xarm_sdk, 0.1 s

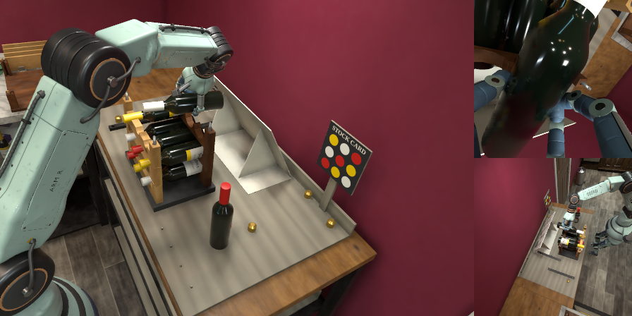R 510 385 328, 4 57 -82, 10 82 57, 36, tips 0 -60 146, 6 8 144, -4 7 146. Base. Camera 127 -448 868, 44 62 -65, 86 -49 11
arm.set_servo_cartesian([509.7, 385.4, 327.7, 145.5, -1.6, 173.8])
arm.set_gripper_position(216)
arm.move_thumb(0.0, -60.3, 146.0)
arm.move_index(6.3, 7.6, 144.2)
arm.move_middle(-3.5, 7.3, 145.8)
base.move(0.0, 0.0, 0.0)

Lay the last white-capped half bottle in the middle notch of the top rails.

arm.set_servo_cartesian([478.1, 410.0, 305.3, 149.1, 0.0, 179.3])
arm.set_gripper_position(220)
arm.move_thumb(0.0, -16.5, 137.3)
arm.move_index(-25.2, -14.8, 112.1)
arm.move_middle(29.1, -17.2, 108.8)
